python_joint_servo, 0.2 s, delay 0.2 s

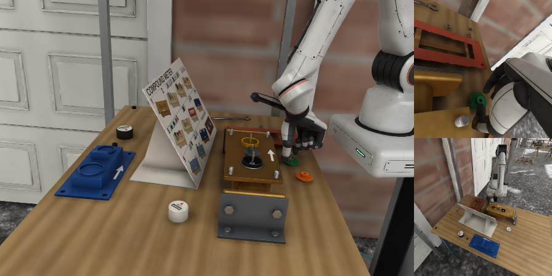R joints -14 20 137 -41 68 147, 324 -27 22, 0 0 -100, -70 -71 0, 15, tips 24 41 155, 25 93 156, 9 62 105, -14 57 94, -30 56 85. Torso joints 575. Base. Camera 742 941 516, -13 -91 -40, -99 12 6
arm.servo_j([-0.237, 0.345, 2.396, -0.708, 1.184, 2.570])
arm.gripper.move(0.015)
arm.move_thumb(0.024, 0.041, 0.155)
arm.move_index(0.025, 0.093, 0.156)
arm.move_middle(0.009, 0.062, 0.105)
arm.move_ring(-0.014, 0.057, 0.094)
arm.move_little(-0.030, 0.056, 0.085)
torso.move(0.575)
base.move(0.000, 0.000, 0.000)

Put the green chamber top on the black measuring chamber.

arm.servo_j([-0.236, 0.374, 2.393, -0.706, 1.153, 2.592])
arm.move_thumb(0.024, 0.042, 0.155)
arm.move_index(0.025, 0.092, 0.156)
arm.move_middle(0.009, 0.062, 0.106)
